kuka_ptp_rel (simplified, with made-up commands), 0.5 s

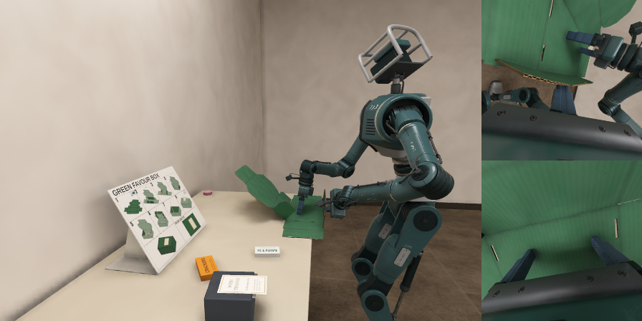R joints 27 7 -52 92 17 -96 52, 424 -18 797, 20 0 -98, 0 -100 0, 110. L joints -7 62 -41 123 85 -21 23, 293 123 845, 31 -79 -53, 0 -55 83, 0. Torso joints 445. Base. Camera 345 1390 1266, 25 -96 -16, -97 -25 -4

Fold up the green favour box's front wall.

R: PTP_REL {A1 -0.03, A2 -0.03, A3 -0.05, A4 -0.12, A5 -0.06, A6 0.11, A7 0.01}
R: GRIP(110.0)
L: PTP_REL {A1 15.77, A2 -9.75, A3 -3.14, A4 -0.25, A5 -25.28, A6 -28.13, A7 23.87}
SET_torso({t1 0.8})
